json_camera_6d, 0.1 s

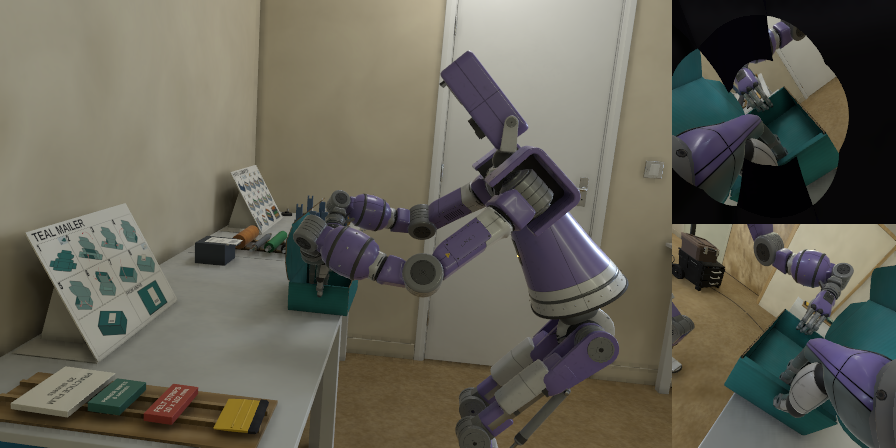R -7 136 1805, -7 99 11, -14 10 -99, 5, tips 15 36 124, 21 55 126, 4 56 125, -13 56 122. L -41 181 1562, -5 96 29, -14 28 -95, 5, tips 15 -36 124, 20 -56 125, 3 -57 125, -13 -57 122. Base. Camera 1314, 6 -98 -19
{"right": {"position": [-0.007, 0.136, 1.805], "rotation": [0.988, 0.088, -0.127, -0.135, 0.099, -0.986], "gripper": 0.005, "thumb": [0.015, 0.036, 0.124], "index": [0.021, 0.055, 0.126], "middle": [0.004, 0.056, 0.125], "ring": [-0.013, 0.056, 0.122]}, "left": {"position": [-0.041, 0.181, 1.562], "rotation": [0.988, 0.088, -0.124, -0.144, 0.278, -0.950], "gripper": 0.005, "thumb": [0.015, -0.036, 0.124], "index": [0.020, -0.056, 0.125], "middle": [0.003, -0.057, 0.125], "ring": [-0.013, -0.057, 0.122]}, "base": [0.000, 0.000, 0.000]}

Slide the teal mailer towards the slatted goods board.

{"right": {"position": [-0.007, 0.136, 1.805], "rotation": [0.988, 0.088, -0.128, -0.136, 0.100, -0.986], "gripper": 0.000, "thumb": [0.016, 0.051, 0.119], "index": [0.020, 0.045, 0.122], "middle": [0.005, 0.052, 0.123], "ring": [-0.012, 0.054, 0.121]}, "left": {"position": [-0.042, 0.180, 1.561], "rotation": [0.989, 0.087, -0.121, -0.141, 0.280, -0.950], "gripper": 0.000, "thumb": [0.017, -0.050, 0.119], "index": [0.020, -0.048, 0.122], "middle": [0.004, -0.053, 0.124], "ring": [-0.013, -0.052, 0.120]}, "base": [0.011, 0.015, 0.002]}
